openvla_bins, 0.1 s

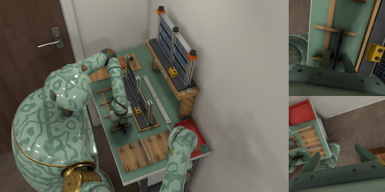R 124 269 1049, 0 61 79, 32 75 -58, 110. L -122 138 1466, -6 49 87, 94 -26 21, 38. Base. Camera 1259, 1 -61 -79

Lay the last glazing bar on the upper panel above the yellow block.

128 128 128 128 128 128 255 127 128 128 128 128 128 19 128 128 128
